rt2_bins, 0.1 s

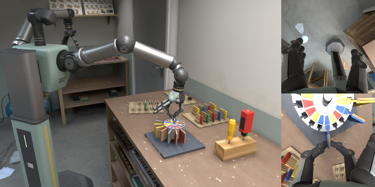R 143 -821 115, -7 14 -99, -38 91 15, 3, tips 0 -10 145, 23 104 128, 0 11 146, -23 104 128. L 606 238 375, 0 0 -100, 0 -100 0, 126, tips 0 76 145, 23 -74 147, 0 -74 147, -23 -74 147. Base. Camera -987 -1121 678, 86 38 -35, 40 -92 -1

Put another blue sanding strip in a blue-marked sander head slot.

0 128 128 127 128 128 128 255 128 128 128 128 128 128 128 128 128 128 128 128 128 128 128 128 128 128 0 128 128 128 128 128 128 128 128 128 128 128 128 128 128 128
